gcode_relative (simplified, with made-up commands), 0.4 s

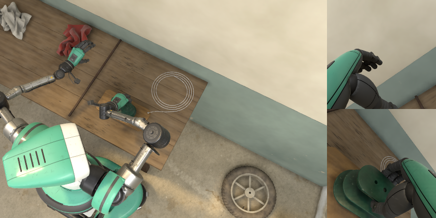R 454 38 156, 11 -13 -99, 99 9 9, 38, tips 15 20 124, 21 74 125, 4 72 125, -13 77 121, -28 77 109. L 614 337 219, 76 -11 -65, -64 9 -76, 89, tips 15 5 124, 21 -99 125, 4 -98 125, -13 -99 122, -28 -99 105. Base. Camera 3 -422 1776, 31 14 -94, 49 -87 3

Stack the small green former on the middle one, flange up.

T1 G91 G1 X-0.1 Y0.1 Z-2.6 A0.0 B0.0 C0.0 S22.9
T1 M100 (thumb) 0.0 -0.3 1.0
T1 M100 (ring) 0.0 -1.6 0.3
T1 M100 (little) 1.2 -1.1 -0.1
T2 G91 G1 X0.0 Y0.0 Z0.0 A0.0 B0.0 C0.0 S88.8
